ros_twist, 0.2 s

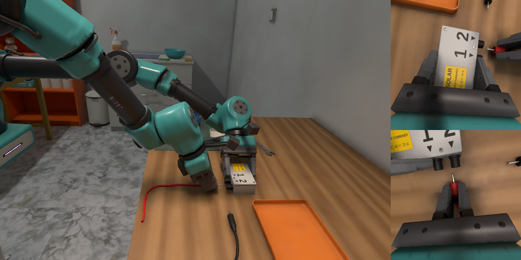R 774 -24 25, 45 4 -89, 10 -100 0, 12. L 861 25 28, 6 -73 -68, -100 -9 0, 60. Camera 729 -557 414, 0 91 -41, 100 2 5

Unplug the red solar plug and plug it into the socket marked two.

right_twist: {linear: {x: 0.013, y: -0.022, z: 0.001}, angular: {x: 0.00, y: 0.00, z: 0.00}}
right_gripper: {position: 0.000}
left_twist: {linear: {x: 0.000, y: 0.000, z: 0.000}, angular: {x: 0.00, y: 0.00, z: 0.00}}
left_gripper: {position: 0.050}
